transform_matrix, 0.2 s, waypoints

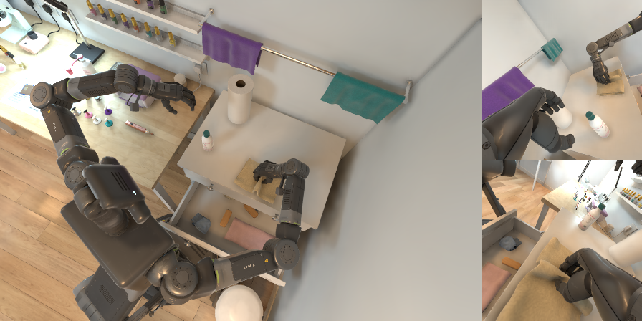R 522 -148 337, -9 -3 -100, -25 97 -1, 4, tips 16 41 122, 21 61 125, 4 60 124, -13 58 122, -28 59 109. L 443 225 579, 21 -23 -95, -73 61 -31, 56, tips 15 -11 124, 21 -82 125, 4 -82 125, -13 -83 122, -28 -85 109. Base. Camera 148 -302 1397, 33 25 -91, 69 -73 5
right matrix: -0.965 -0.245 -0.088 0.522 -0.244 0.969 -0.028 -0.148 0.092 -0.006 -0.996 0.337; gripper: 0.004; thumb: 0.016 0.041 0.122; index: 0.021 0.061 0.125; middle: 0.004 0.060 0.124; ring: -0.013 0.058 0.122; little: -0.028 0.059 0.109
left matrix: -0.653 -0.728 0.211 0.443 -0.757 0.613 -0.226 0.225 0.035 -0.307 -0.951 0.579; gripper: 0.056; thumb: 0.015 -0.011 0.124; index: 0.021 -0.082 0.125; middle: 0.004 -0.082 0.125; ring: -0.013 -0.083 0.122; little: -0.028 -0.085 0.109
base: 0.000 0.000 0.000

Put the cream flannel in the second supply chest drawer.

right matrix: -0.965 -0.248 -0.089 0.522 -0.246 0.969 -0.032 -0.149 0.094 -0.009 -0.996 0.333; gripper: 0.000; thumb: 0.018 0.062 0.113; index: 0.020 0.046 0.120; middle: 0.004 0.053 0.122; ring: -0.013 0.056 0.122; little: -0.028 0.058 0.109
left matrix: -0.649 -0.730 0.212 0.443 -0.760 0.609 -0.228 0.225 0.038 -0.309 -0.950 0.579; gripper: 0.055
